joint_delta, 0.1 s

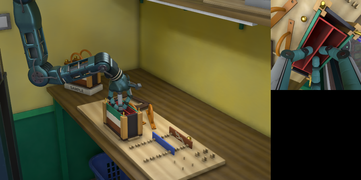R joints 13 -2 112 28 -76 143, 427 -19 131, 3 6 -100, -90 -44 -6, 18, tips 0 -17 153, 15 9 152, -16 9 153. Torso joints 789. Base. Camera 332 -1420 813, 10 91 -39, 99 -12 -1

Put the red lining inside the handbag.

R486521546495441531520t500488500i510506501m490506500 B500500500
